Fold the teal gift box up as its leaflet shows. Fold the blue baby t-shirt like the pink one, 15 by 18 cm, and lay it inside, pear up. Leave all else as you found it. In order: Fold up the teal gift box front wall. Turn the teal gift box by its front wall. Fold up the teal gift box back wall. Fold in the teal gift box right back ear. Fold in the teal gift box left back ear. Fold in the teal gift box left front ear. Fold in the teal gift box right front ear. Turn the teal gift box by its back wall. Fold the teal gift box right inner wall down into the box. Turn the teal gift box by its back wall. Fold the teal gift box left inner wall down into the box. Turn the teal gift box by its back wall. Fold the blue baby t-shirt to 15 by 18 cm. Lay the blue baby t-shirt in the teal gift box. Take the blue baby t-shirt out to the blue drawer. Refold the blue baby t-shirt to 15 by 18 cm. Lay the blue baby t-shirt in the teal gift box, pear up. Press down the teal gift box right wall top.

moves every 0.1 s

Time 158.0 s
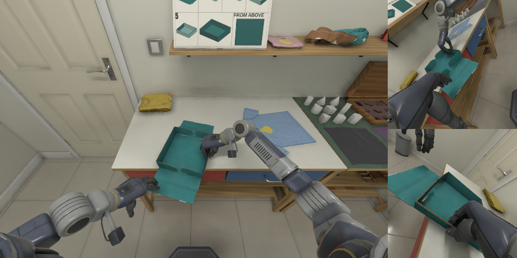C546 R516651352495600501404495527000t515538625i521553626m504553626r487552622l472552609e587610284 L456641297505600507438509422096t515512623i521395624m504394625r487394621l472397603e379585221 E500546

Rt502520491
Ri499489496m500494498l500499500
Rr501498499
hold
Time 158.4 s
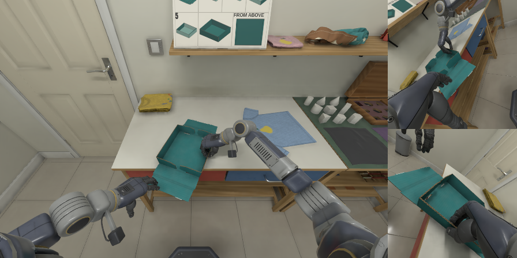C546 R517652352495600501404495527000t515540624i520554625m504553625r487551621l472550609e587610284 L456641297505600507438509422096t515512623i521395624m504394625r487394621l472397603e379584221 E500546

hold
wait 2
R502499498
hold
hold
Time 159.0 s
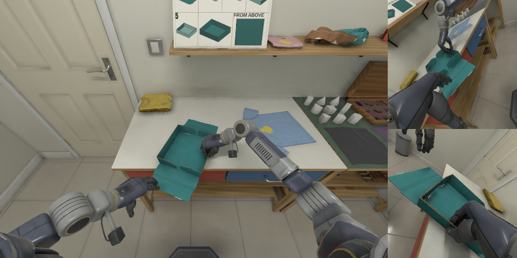C546 R517651352495600501404495527000t515540624i520553625m503552625r488551621l472550609e587610283 L456641297505600507438509422096t515512623i521395624m504394625r487394621l472397603e379584221 E500546

hold
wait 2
R499499499500503500500
R499499499500506500500e503501497
R498500499500508500500t501519492m501495497r500499500
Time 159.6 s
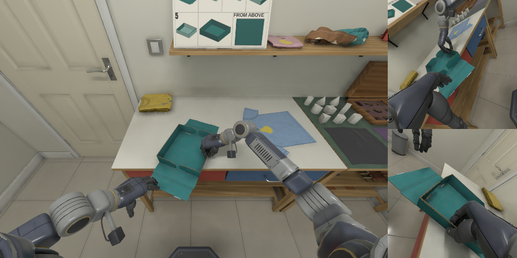C546 R517651352495600501405495531000t515540624i520553625m503552625r488551621l472550609e588610283 L456641297505600507438509422096t515512623i521395624m504394625r487394621l472397603e379584221 E500546

R498500499500509500500
R498499499500509500500
R498499499500509500500
R498499499500510500500
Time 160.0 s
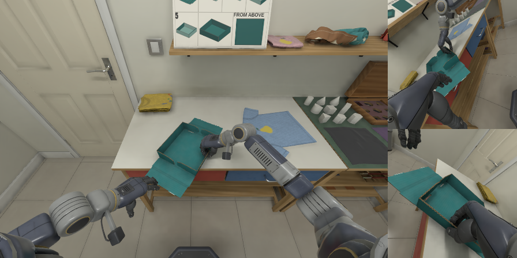C546 R516651352495600502410495544000t515540624i520553625m504553625r487551622l472550609e588612281 L456641297505600507438509422096t515512623i521395624m504394625r487394621l472397603e379584221 E500546

R498499498500510500500
R498499498501509500500
R498500499501509500500
R499500499500509500500
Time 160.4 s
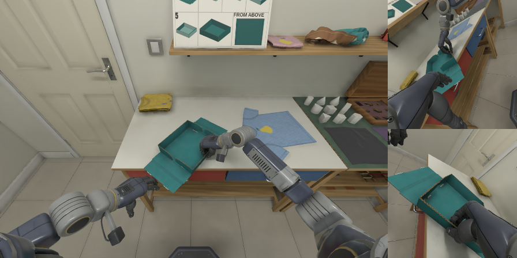C546 R514651352496600503418495556000t515540624i520553625m504553625r487551622l472550609e587615278 L456641297505600507438509422096t515512623i521395624m504394625r487394621l472397603e379584221 E500546

R499499499500509500500
R498499499500508500500e499501498
R498499499500507500500
R500499499500505500500
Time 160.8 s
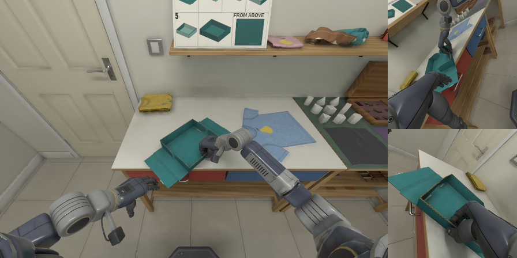C546 R514651352496600504425495566000t515540624i520553625m504553625r488551622l472550609e586616277 L456641297505600507438509422096t515512623i521395624m504394625r487394621l472397603e379585221 E500546

hold
Rt501518493i500489495r500498499
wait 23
Rt500512496i500493498m500497499
Rt500503499i500498499m500499499r500499500
Rt500499500i500501500m500501500r500501500l500501500
Rt500498500i500502500m500503500r500503500l500503500
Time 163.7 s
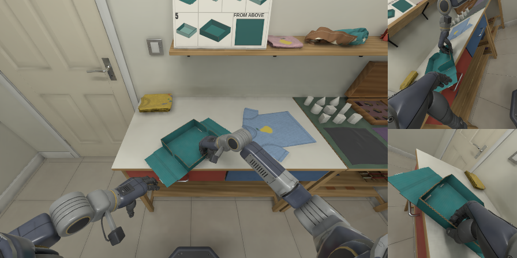C546 R514651352496600503426495567001t515538624i520554625m504553625r487552622l473550609e586616276 L456641297505600507438509422096t515512623i521395624m504394625r487394621l472397603e379585221 E500546

Rt500497500i500504500m500504500r500504500l500504500
Rt500495500i500505500m500506500r500507500l500507500
Rt500489500i500511500m500512500r500513500l500515500
Rt500491500r500512500
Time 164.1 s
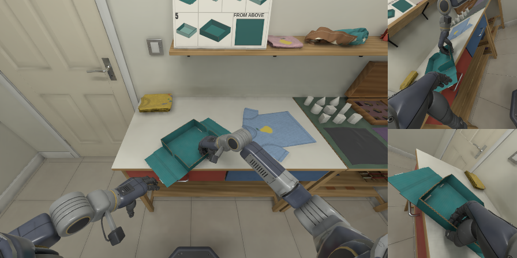C546 R514651352496600503426495567018t515530624i520563625m504563625r487562622l473562609e586616276 L456641297505600507438509422096t515512623i521395624m504394625r487394621l472397603e379585221 E500546

Rl501508500
Rl500505500
hold
hold
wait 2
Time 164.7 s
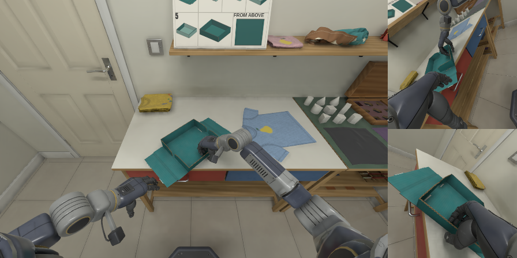C546 R514651352496600503426495567025t515526624i521567625m504567625r487567622l473570609e586616276 L456641297505600507438509422096t515512623i521395624m504394625r487394621l472397603e379585221 E500546

R500500500t500497500i500503500m500503500r500503500l500503500 L498503501501501499500e497493503
R499500500499500499500t500496500i500504500m500504500r500504500l500504500 L495506502502502498500e494485504
R499499500499501499500t500495500i500506500m500505500r500505500l500505500 L493508502502502498500e493481505
R499499500 L493508503503502498500e493481506
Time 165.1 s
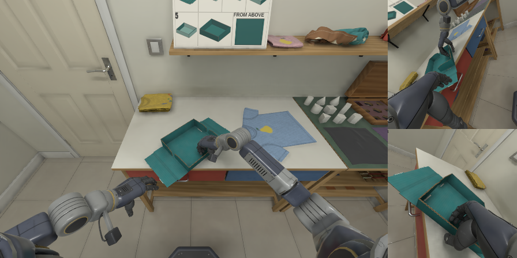C546 R513651352497600502427496568033t515523624i521571625m504571625r487571622l473574609e586616278 L454643298508599509437512423096t515512623i521395624m504394625r487394621l472397603e377579222 E500546

R498499500499501499500t500495500i500505500m500505500r500505500l500505500 L493509503503503497500e495483508
R498500500 L493509503503502497500e495484508
R499499501499501499500t500494500i500505500m500505500r500505500l500505500 L492509503503502498500e495484511
Rt500496500 L492509503503503498500
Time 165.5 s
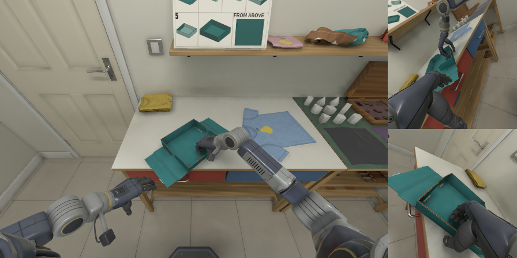C546 R513652353499600501427498569043t515518624i521576625m504576625r487577622l473579610e585615279 L451647300512598513435518426096t515512623i521395624m504394625r487394621l472397603e375572226 E500546

R499499500t500495500i500505500m500505500r500505500l500505500 L493510503503503497500
R499500501499501499500 L492510504503502497500
R499500501t500495500i500505500m500505500r500506500l500505500 L491510504503502497500
R499499500499501499500r500503500l500503500 L491510504504503497500
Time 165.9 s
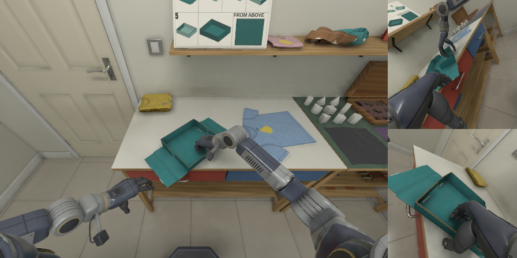C546 R512652353500600500428500570054t515513624i521581625m504582625r487582622l473585610e584614281 L447652302517597517433524430096t515512623i521395624m504394625r487394621l472397603e372562236 E500546

R499499500t500494500i500505500m500505500r500505500l500504500 L492510504504503497500
R499499500499501499500t500497500i500503500m500503500 L492509504503502497500e500499513
R499500500t500494500i500505500m500505500r500506500l500503499e499499504 L493510504503502497500e500511498
Rt500496500r501503500l500503499e499497503 L494511503503503497500e500516493
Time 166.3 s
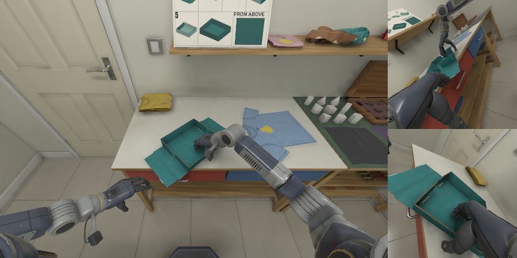C546 R511651354501600498429502571064t515507624i521587625m504587625r487588622l473589609e584613282 L443656305522595521432531434096t515512623i521395624m504394625r487394621l472397603e372561241 E500546

R499499500499501499500t500494500i500506500m500506500r501505500l500505498 L497511503503502497500
Ri500504500m500504500r500503500 L499511504503501497500
R499500501499501499500t500494500i500505500m500506500r500506500l500506498 L502512505503500498500
L504512504503500498500
